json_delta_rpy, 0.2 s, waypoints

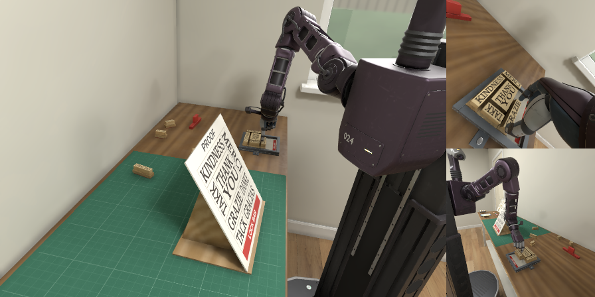R 89 -492 862, 0 2 -100, -49 -87 -1, 33, tips 13 7 105, 13 68 106, 5 37 62, -8 34 56, -18 33 50. Base. Camera 610 432 1363, -31 -82 -48, -94 32 7

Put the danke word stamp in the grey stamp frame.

{"arm": {"position": {"x": 38.7, "y": -4.7, "z": 5.7}, "rotation": {"roll": 1.9, "pitch": 4.0, "yaw": 4.6}, "grip": 0.30, "thumb": {"thumb_x": 0.0, "thumb_y": 8.0, "thumb_z": 0.0}, "index": {"index_x": 0.0, "index_y": -4.9, "index_z": 0.0}, "middle": {"middle_x": 0.0, "middle_y": -0.6, "middle_z": -0.7}, "little": {"little_x": 0.2, "little_y": 0.0, "little_z": 0.1}}}
